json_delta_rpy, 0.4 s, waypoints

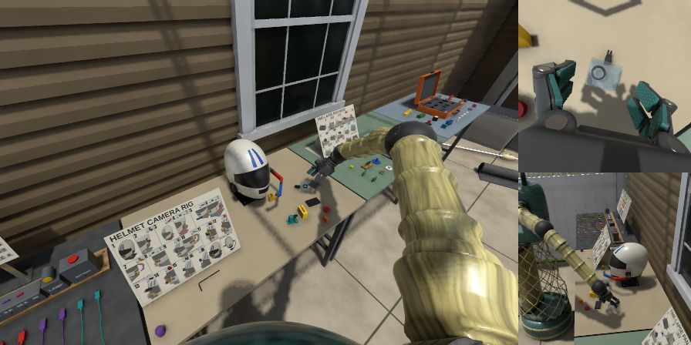R 895 -536 900, 19 48 -85, 93 -36 1, 93. Base. Head -15 40. Camera 133 -23 1684, 74 -19 -64, -26 -97 0

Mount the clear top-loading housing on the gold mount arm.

{"arm": {"position": {"x": 6.0, "y": 18.1, "z": -54.3}, "rotation": {"roll": 0.4, "pitch": -0.5, "yaw": 0.5}}}
